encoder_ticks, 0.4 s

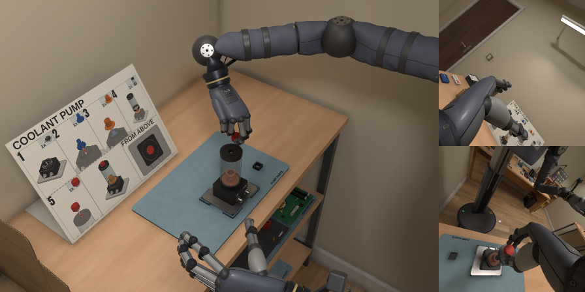R joints 86 26 -94 44 124 -101 -118, 587 -219 1064, 0 0 -100, -72 69 0, 19, tips 15 30 124, 24 64 125, 6 63 125, -10 42 56, -22 42 51. L joints -3 30 -1 128 15 -18 103, 532 206 1227, 60 -79 11, -77 -61 -19, 96, tips 15 12 123, 21 -106 124, 4 -106 125, -13 -107 122, -28 -104 102. Torso joints 818. Camera 426 673 1860, 16 -72 -68, -97 -23 0
3022,2348,982,2545,3460,894,709,19,15,30,124,24,64,125,6,63,125,-10,42,56,-22,42,51,2016,2392,2034,3509,2218,1840,3217,96,15,12,123,21,-106,124,4,-106,125,-13,-107,122,-28,-104,102,818

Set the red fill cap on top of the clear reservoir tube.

3010,2286,984,2464,3446,876,668,4,16,45,119,23,57,123,6,56,122,-10,42,56,-22,42,51,2016,2392,2034,3510,2219,1840,3218,96,15,12,123,21,-106,124,4,-106,125,-13,-107,122,-28,-104,102,818
